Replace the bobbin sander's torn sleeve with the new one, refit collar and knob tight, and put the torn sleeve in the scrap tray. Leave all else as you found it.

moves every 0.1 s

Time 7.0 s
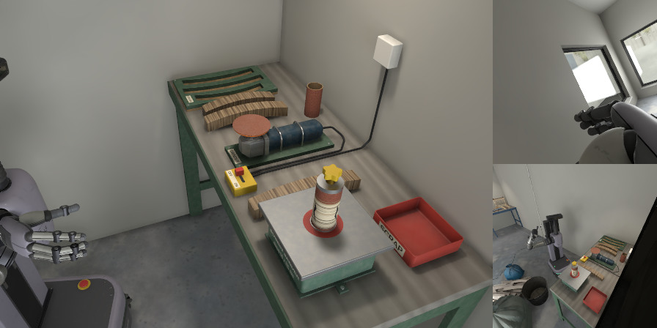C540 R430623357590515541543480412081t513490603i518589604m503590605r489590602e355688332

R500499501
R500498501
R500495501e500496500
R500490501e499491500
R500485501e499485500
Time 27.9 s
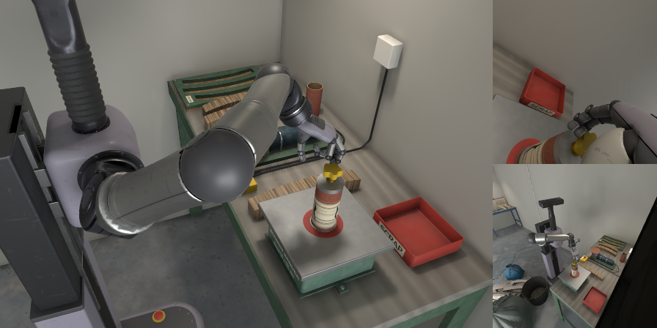C540 R535635411500600500599500484047t513511604i520569605m507571605r492534555e489582343

R479499479500507500500m499492500
R485499470500507500500
R496500465500508500500m497498500e492512474
R507501468500507501500m498502500
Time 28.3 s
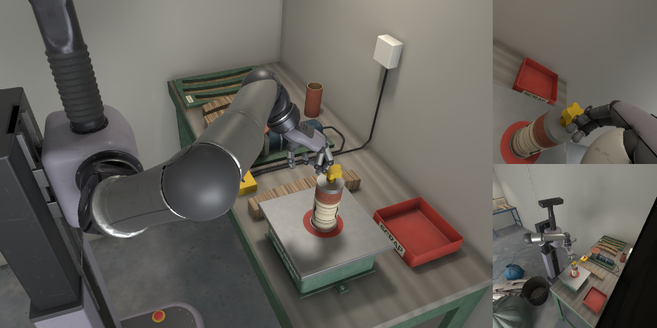C540 R530634403501600501597500477041t513511604i520564605m505563605r492534555e485583336

R518501480499507501500m499503500
R525501493499507501500i500505501m500504500
R527501510499507500500i501506501
R525500521500506500500
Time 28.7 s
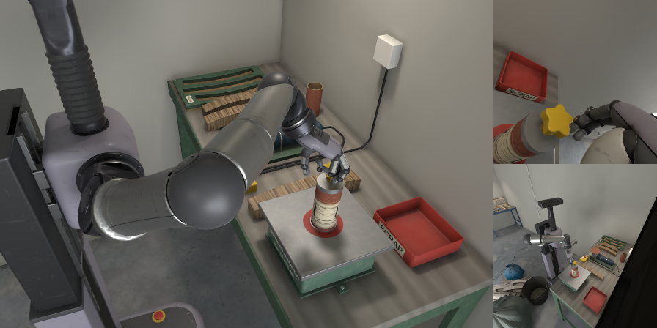C540 R537634399500600500595500469045t513511604i518570606m505567605r492534555e486584335

R517500521500504500500i502503500
R508501515i502498500
Ri501497500
Ri500497500
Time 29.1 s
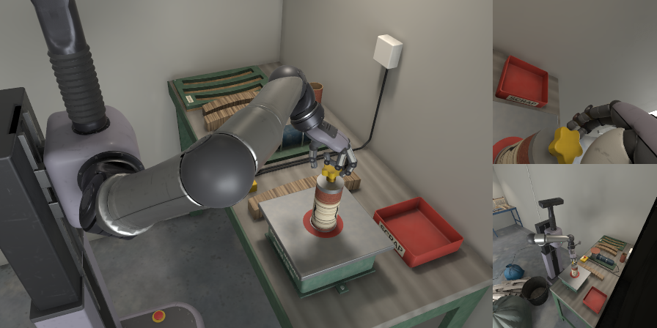C540 R541634404500600500594500467046t513511604i521570606m505569605r492534555e489583342

Rm501498500
hold
Ri499498500
R500499501t500505500i499500500m500499500
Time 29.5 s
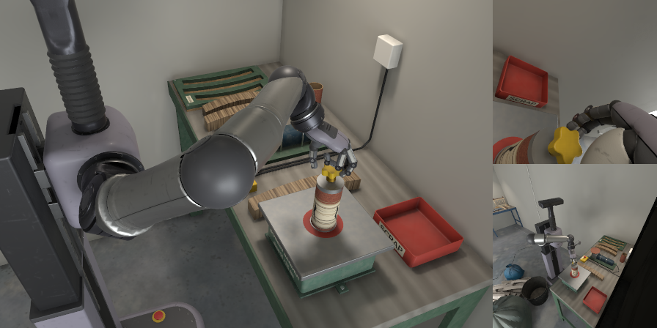C540 R541635404500600500594500467045t513511604i520569606m506569605r492534555e489583342

R504500500m499500500
R506501499
Rt500504500
Rt500504500
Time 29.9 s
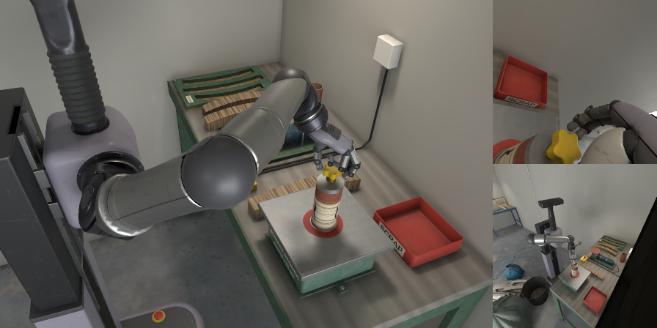C540 R542635403500600500594500467040t513516604i520569606m505568605r492534555e489583342

R500499500m501500500
Rt500502500i500499500m501498500
Rt500507498i500496499m500496499r500500499
Rt501513497i500492499m500493498r500500497
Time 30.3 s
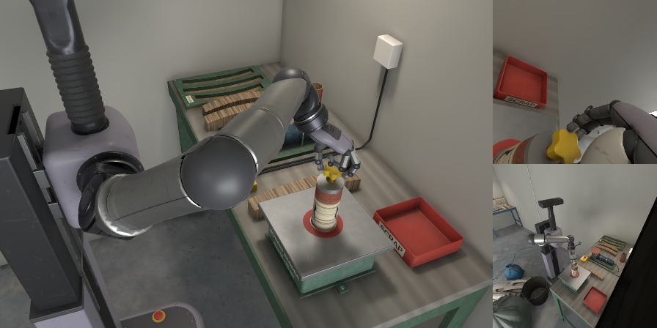C540 R542635403500600500594500467036t513518604i520567605m505566605r492534555e489583342

Rt501515496i500492499m500493498
R500500501500497500500t501516496i500493499m500492498
R500500501500490499500m500492499r500500498
R500497501500486499500i499493499r500500498
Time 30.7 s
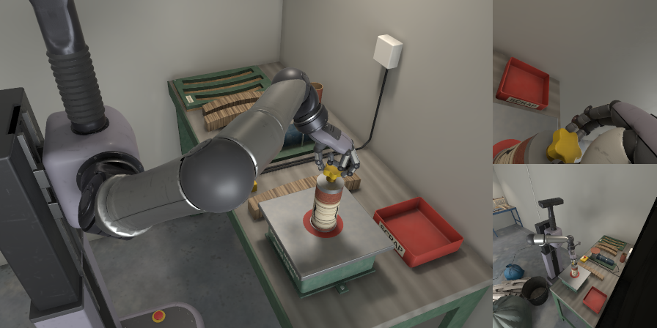C540 R542635403500600500596500472033t513519604i520565605m505564605r492534552e489584341

R500491501500488500500r500500498
R500483501r500500498
R500476503
R502473509r500501498
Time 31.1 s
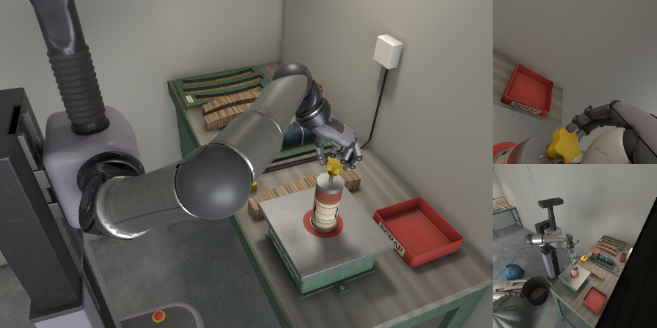C540 R543630403500600500598500480033t513519604i520565605m505564605r492534550e488584339

R507474521
R513479535
R518490548
R520504553r500501499
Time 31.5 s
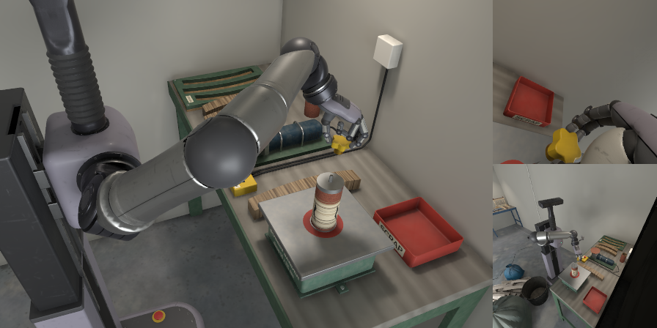C540 R547624414499600500598501480033t513519604i520565605m505564605r492535548e490580348

R519522550
R515538540
R510553527
R505561516
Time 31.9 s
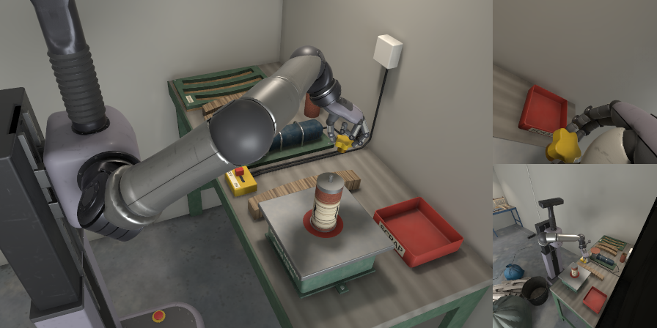C540 R553636427499600500598501480033t513519604i520565605m505565605r492536547e496583362

R502564508
R499561503
R499555501
R498547500
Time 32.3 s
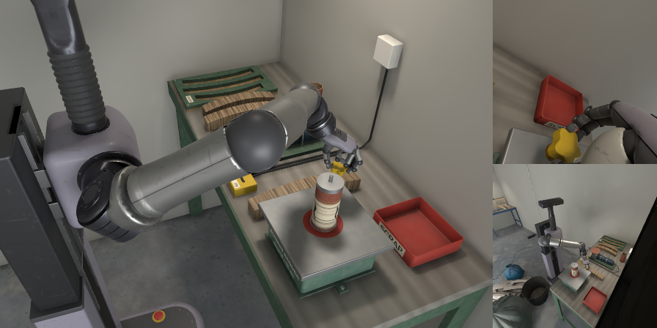C540 R553656428500600500598500480033t513519604i520565605m505565605r492536547e501589366

R499539500
R498531500
R498522501
R499515501
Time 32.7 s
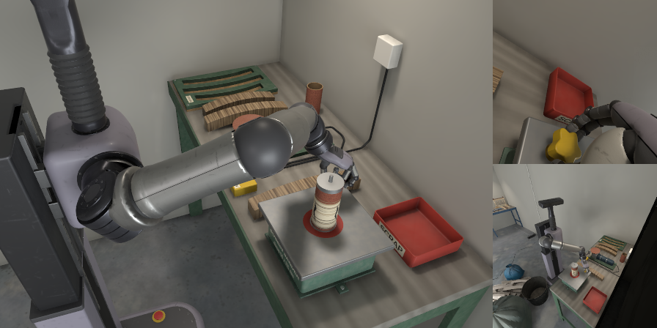C540 R553667428500600500598500480033t513519604i520565605m505564605r492536547e503593367

hold
hold
hold
Rt501513497i499494499m500494498r500501499
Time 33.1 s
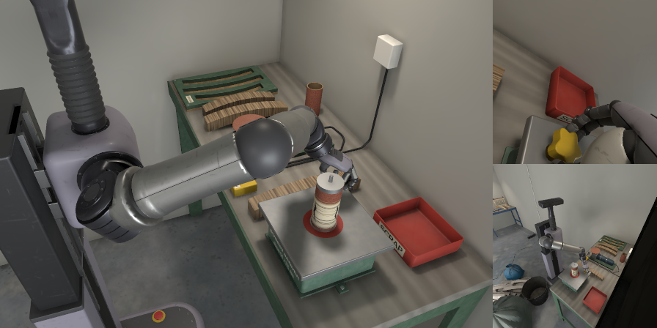C540 R553668428500600500598500480033t513519604i520565605m505564605r492536547e504594368

Rt501505499i500498500m500497499
R499499500t500499500i500501500m500501500r500499500
Rt500498500i500502500m500502500r500499501
Rt500497500i500503500m500503500
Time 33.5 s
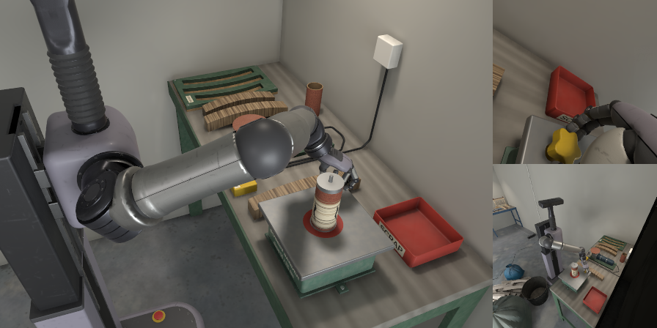C540 R553668428500600500598500480037t513517604i520566605m505566605r492535547e504594368

Rt500497500i500504500m500504500
Rt500488500i500510500m500510500r500499503
Rt500481501i500514501m500516501r500499505
Ri500512500m500512500
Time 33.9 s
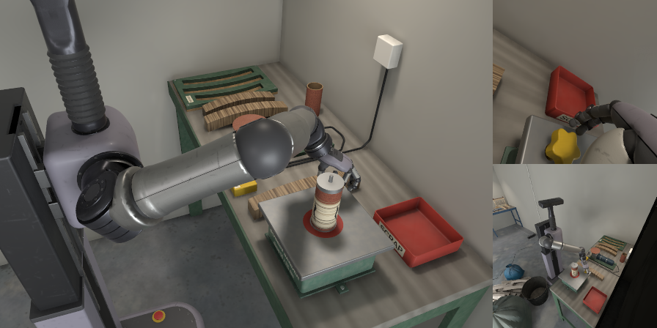C540 R553668428500600500598500480063t513503605i520579606m505579606r492534551e504594368

Rt500489500m500507500r500499505
hold
hold
R499498501
R499492501
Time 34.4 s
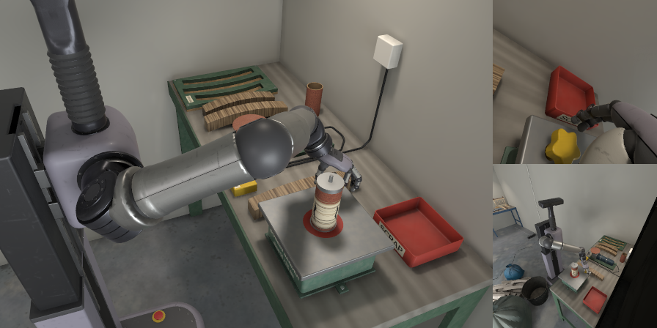C540 R553668428500600500598500480074t513496605i520582605m505582605r492533555e504594368

R499484501
R499470500500502499500
R499456500500504500500
R498444500500505500500
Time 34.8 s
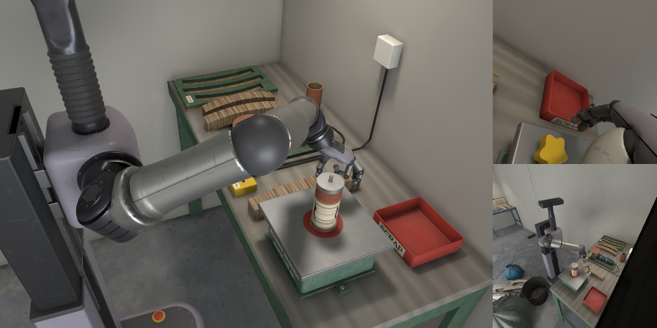C540 R553660428500600500598500478074t513496605i520582605m505583605r492533555e502591367

R498437500500506500500
R496434495500507500500
R494435489500508500500
R489443478500509500500
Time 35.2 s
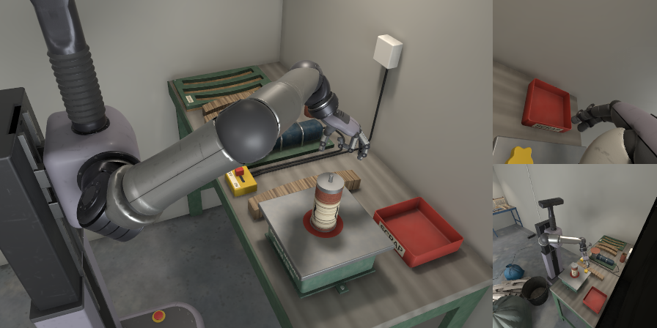C540 R552640427500600500596500471074t513496605i520582605m505583605r492533555e497584365

R485455467499509500500
R481472457499508500500
R479488450499508500500
R480505453500507500500
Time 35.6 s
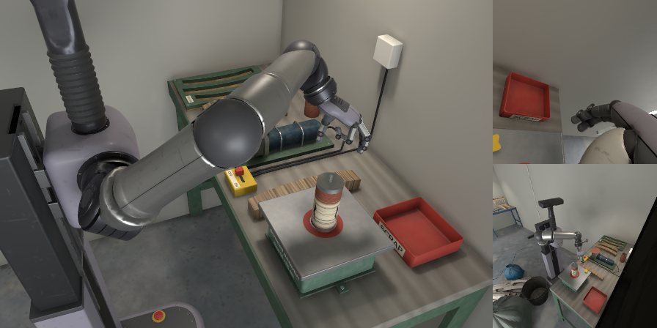C540 R547628414500600500592500462074t513496605i520582605m505583605r492533555e491579355

R483516461500507500500e493507464
R488523475500505500500
R494525488500504500500
R497525496
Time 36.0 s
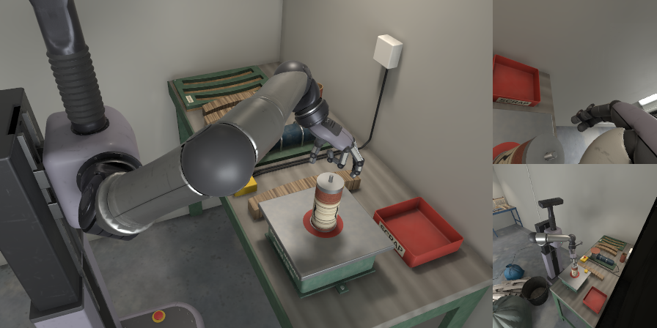C540 R543634403501600500590500456074t513496605i520582605m505583605r492533555e489581345

R499524500
R499520500
R499516501
R499510501
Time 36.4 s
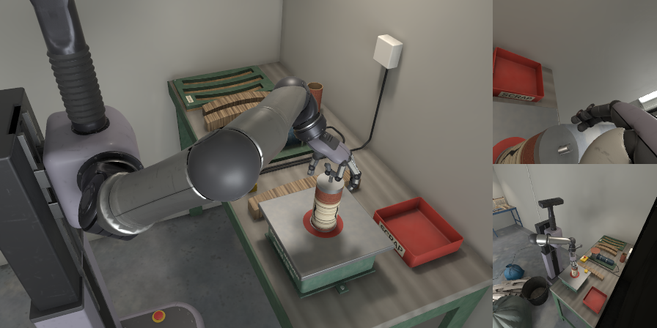C540 R543641403500600500589500455074t513496605i520582605m505583605r492533555e491583345

hold
hold
R499500501
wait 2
Rt500504500i500494500m500495500
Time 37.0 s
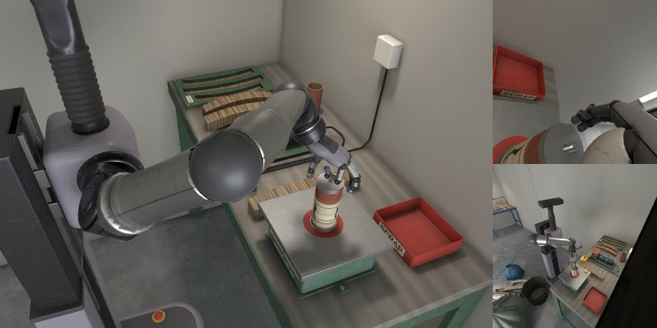C540 R543643403500600500589500455074t513496605i520582605m505582605r492533555e491584345

hold
Rt500504500i500494500m500495500
Rt500504500i500494500m500495500
Rt500504500i500494500m500495500
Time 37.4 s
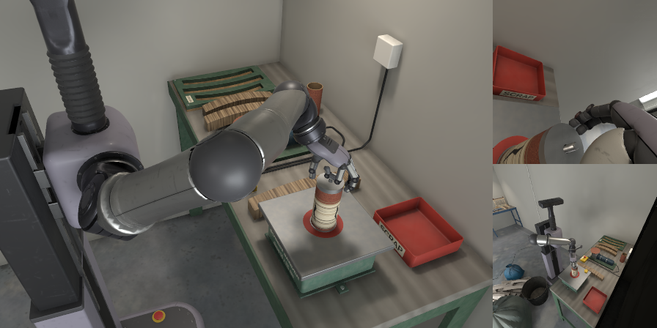C540 R543643403500600500589500455061t513502605i520574605m505576605r492533555e491584345

Rt500504500i500494500m500495500
Rt500504500i500494500m500495500
Rt500504500i500495500m500495500
Rt499504500i500499500m500495500
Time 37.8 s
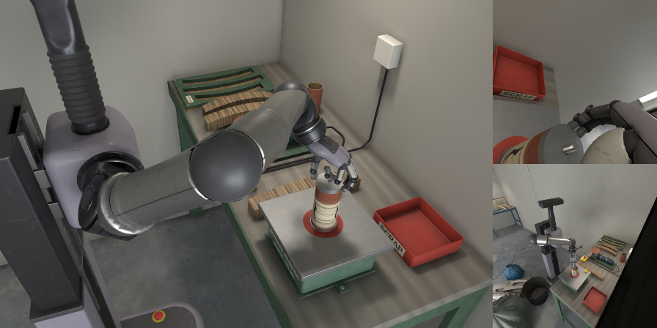C540 R543643403500600500589500455052t513505605i520569605m505570605r492533555e491584345

Rt499499500m500495500
Rt500502500i500498500m500499500
Rt501508500i499495500m500497499r500501499
Rt501515499i499492499m500494498r500500498
Rt501517498i499491499m500493498r500500497
R499496501i499490499m500492498
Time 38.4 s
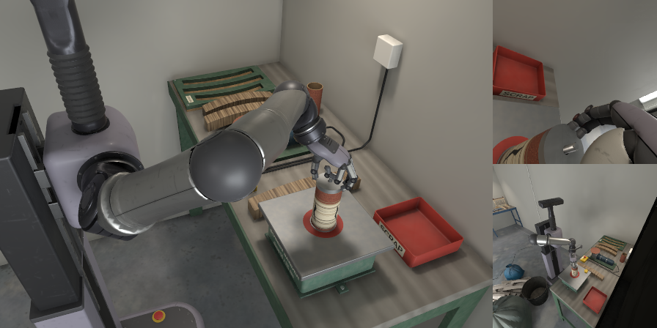C540 R543643403500600500589500455049t513507605i520569605m505569605r492534553e491584345

R499490501m500492499r500500498
R499482501r500500498
R498475501t500516499r500500498
R496471502
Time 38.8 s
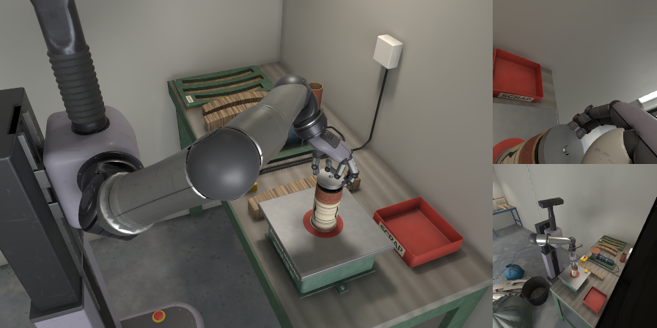C540 R543639403500600500589500455049t513507604i520568605m505568605r492534551e490583345

R490469504499502500500r500500498
R479470509499504500500
R462478516499506500500
R450490522500507500500r500501499
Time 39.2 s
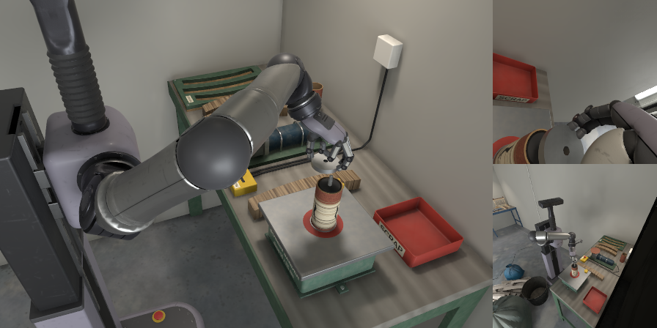C540 R537629405500600500588500452049t512507605i520568605m505568605r492534549e487578347

R445508523500509500500
R451526520500509500500
R462545515500510501500
R475558510500509501500t502517498r500501499
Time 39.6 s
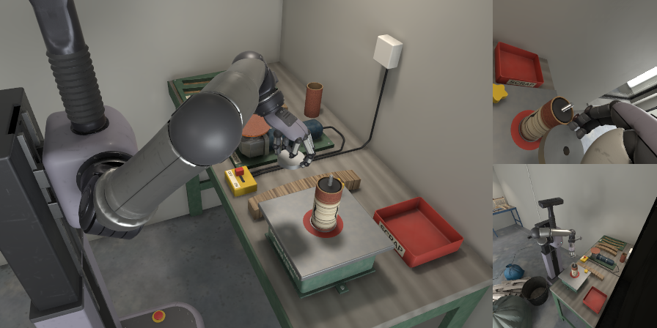C540 R521635412501600500582499443049t512507605i520568605m505568605r492535548e486575353

R486566506500509501500
R493566503500508500500
R497561501500507500500
R498553500500505500500
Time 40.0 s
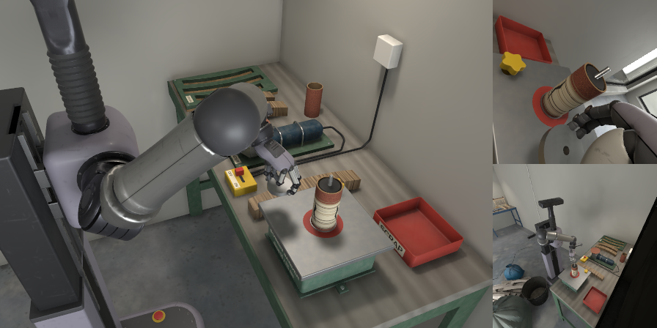C540 R518657414500600500577500436049t513507604i520568605m505568605r492535547e492579362

R499543500500503500500
R499534500
R499525501
R499517501
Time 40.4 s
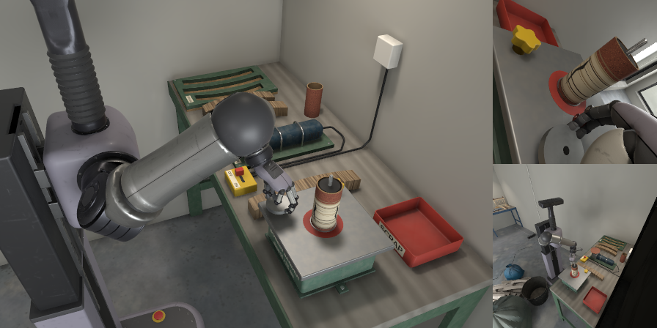C540 R518670413500600500575500434049t513507604i520568605m505568605r492535547e497583368

hold
hold
hold
hold
Rt500510500i499495500m500495499
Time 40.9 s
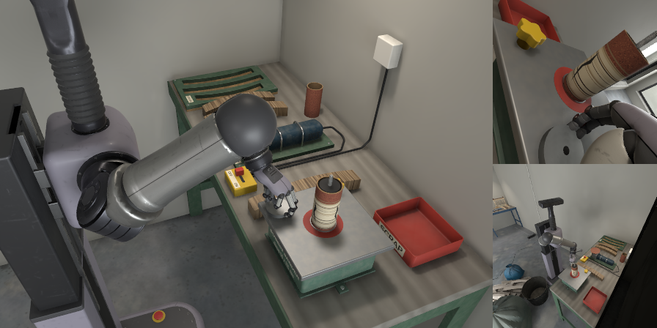C540 R518672414500600500575500434049t513507604i520568605m505568605r492535547e498584369

Rt500502500i500499500m500499500
Rt500499500i500501500m500501500
Rt500498500i500503500m500503500
Rt500497500i500504500m500504500
Rt500494500i500507500m500507500r500500501
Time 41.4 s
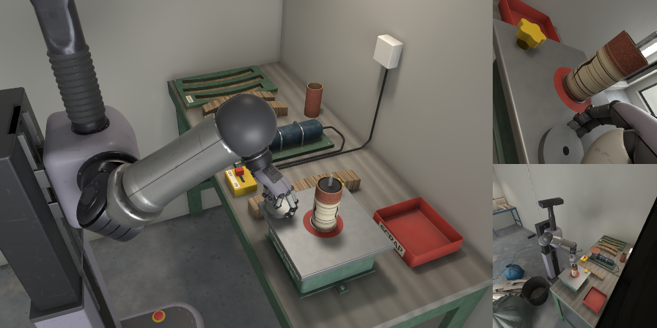C540 R518672414500600500575500434054t513504605i520571605m505571605r492535547e498584369

Rt500488500i500511500m500514500r500499504
Rt500491500i500510500r500498505
Ri500508500r500498505
Rr500499504
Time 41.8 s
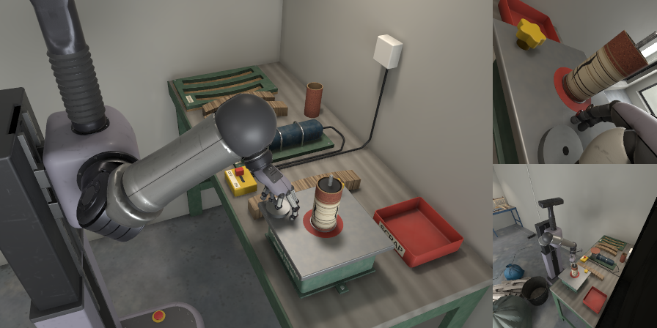C540 R518672414500600500575500434078t513494605i520583605m505584605r492534552e498584369

Rr500500503
R499499500
R499495500
R499488500r500500501
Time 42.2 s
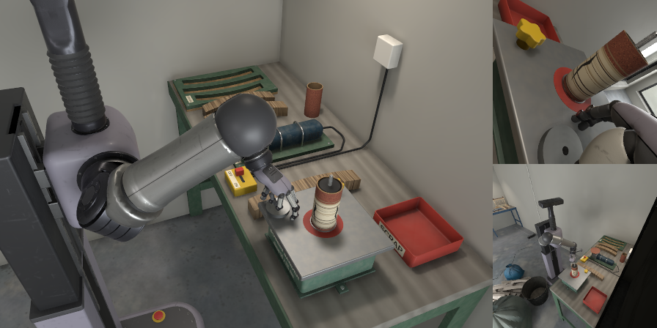C540 R518672414500600500575500434079t513494605i520585605m505585605r492534555e498584369

R499480501500499500500
R499475501500495499500
R499469501500489497500
R499462500500483495500
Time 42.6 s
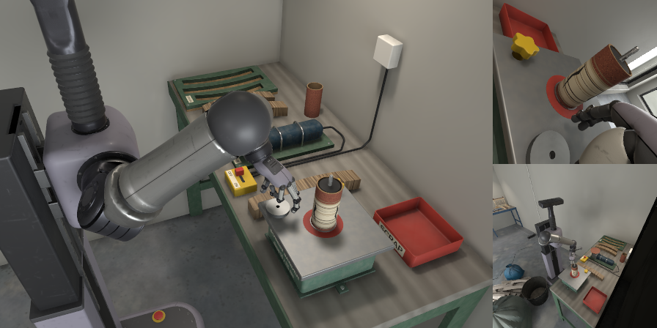C540 R518665414501600500578499437079t513494605i520585605m505585605r492533556e495581365

R498456500500478494500
R498453500500476494500e481488464
R499452500500475494500
R500453500499476494500
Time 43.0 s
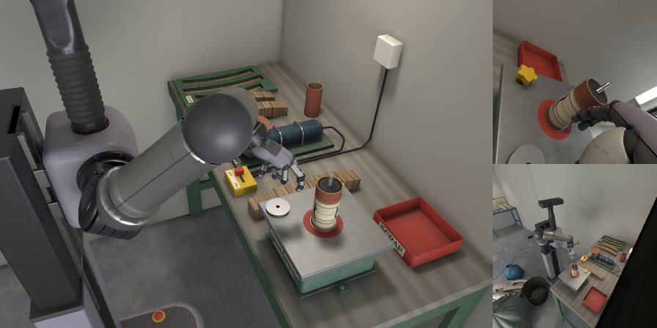C540 R518650414508600501591494459079t513494605i520585605m505585605r492533556e488576354

R502454499499476494500
R504457498499476494500
R507460497500475494500
R511465495500475494500
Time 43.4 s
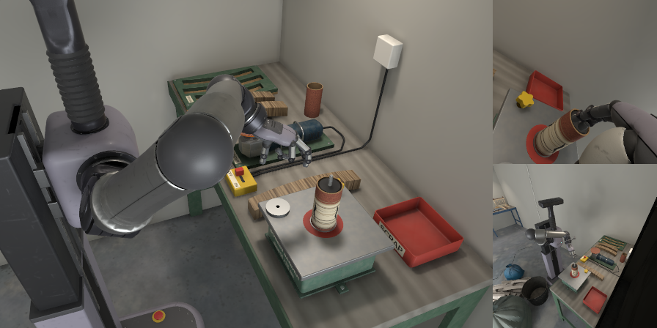C540 R519636413514599503598487486079t513494605i520585605m505585605r492533556e482577341

R516469494500475494500e497527459
R521475492500475493500e502534461
R527482489500476493500e503538463
R534490486500476493500
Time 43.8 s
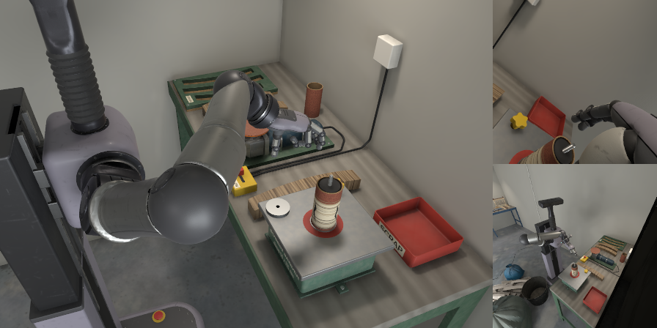C540 R526627410519598508597480514079t513494605i520585605m505585605r492533556e481586328

R536498485500476494500
R536505485500475494500
R531511487499476493500
R525517490499477493500
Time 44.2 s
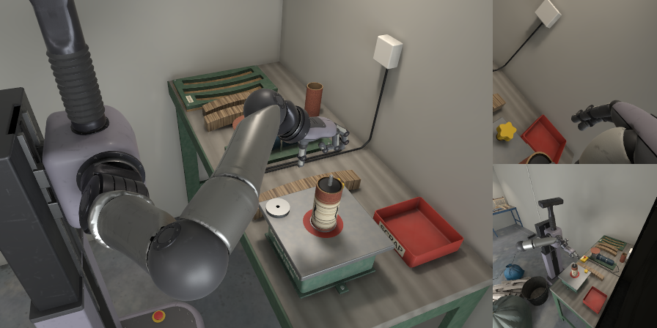C540 R537627405522596514588474540079t513494605i520585605m505585605r492533556e481598319

R517521493500480494500
R509524496500484496500
R504526498500488497500
R501529500
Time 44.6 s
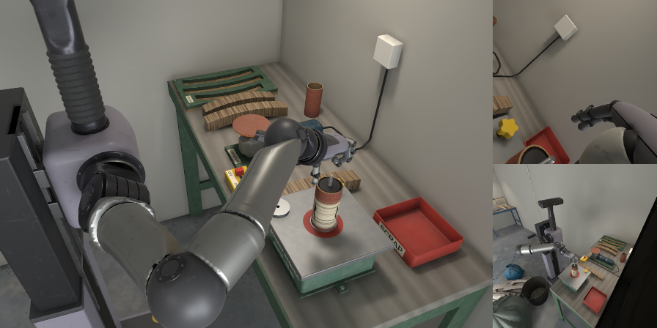C540 R542635403524595519577469557079t513494605i520585605m505585605r492533556e480606315

R500532501
R499533501
R499531501
R499525501
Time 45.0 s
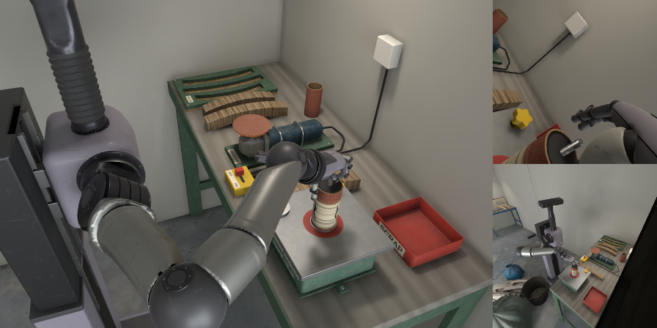C540 R542645403525595519575469559079t513494605i520585605m505585605r492533556e480610314

R499518501
hold
hold
hold
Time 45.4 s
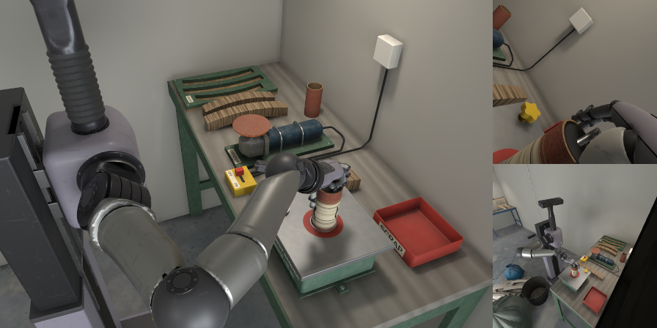C540 R542650403525595519575469559079t513494605i520585605m505585605r492533556e481611313

hold
Rt500504500i499495500m500495500
hold
Rt500504500
Rt500504500i500496500m500495500
Rt500504500i500496500m500495500
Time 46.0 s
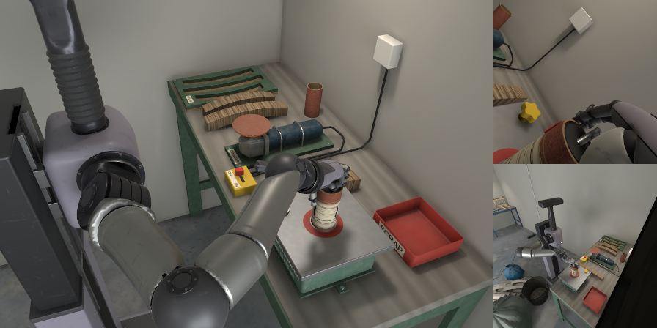C540 R542650403525595519575469559068t513499605i520579606m505579605r492533556e481611313

Rt499504500i500496500m500495500
Rt499503500i500496500m500495500
Rt500503500i500496500m500495500
Rt500503500i500496500m500495500
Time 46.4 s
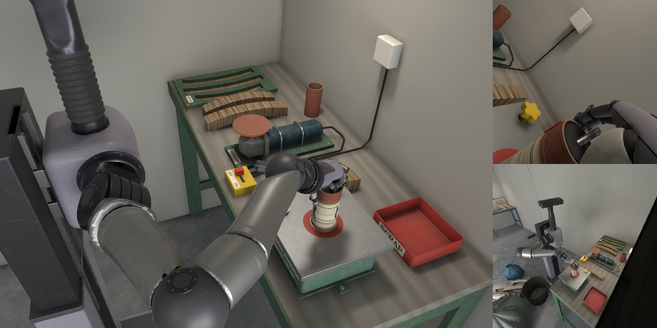C540 R542650403525595519575469559058t512503605i520574606m505573605r492533556e481611313

Rt500503500i500496500m500495500
Rt500503500i500496500m500501500
Rt500500499i501500500m500499500
Rt500505500i500498500m500497499r500500499
Rt500511500i500496500m500493499r500500497
R499496501t501513500i499494500m500492499
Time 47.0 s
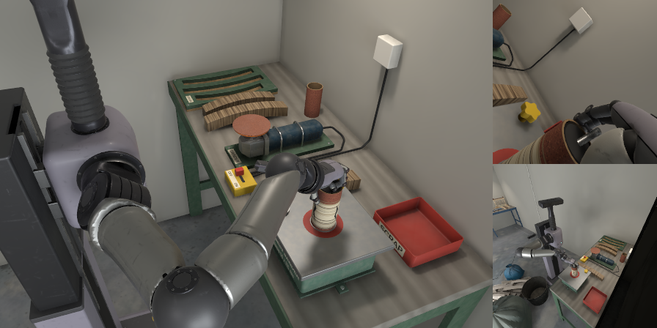C540 R542650403525595519575469559053t513506605i520571606m505572605r492534555e481611314

R499489501
R499477501t501513499i499492499m500491498r500500498
R499464501r500500498
R499453501t500513499r500500498
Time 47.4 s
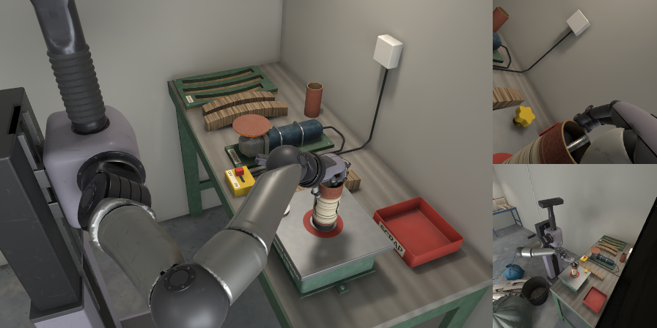C540 R542644403524595519575469559051t513506605i520570605m505570605r492534552e480609314

R499447501
R499445501i500494500m500492499r500500498
R499444501
R500446501
